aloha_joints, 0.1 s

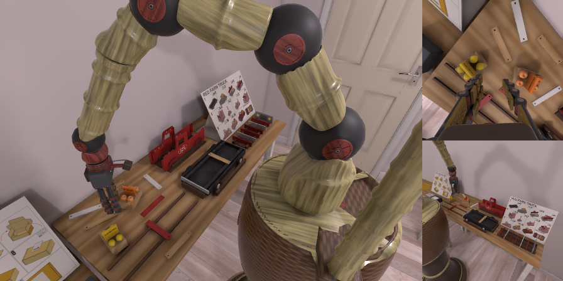R joints -9 35 31 83 0 32 -21, 628 93 137, -1 0 -100, 50 -87 0, 43. Torso joints 422. Base. Camera 156 475 799, 25 -76 -60, -95 -32 1
[-0.153, 0.614, 0.534, 1.443, 0.000, 0.555, -0.372, 0.32, 0.422, 0.000, 0.000, 0.000]

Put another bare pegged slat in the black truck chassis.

[-0.152, 0.731, 0.504, 1.327, 0.004, 0.580, -0.543, 0.29, 0.422, 0.000, 0.000, 0.000]
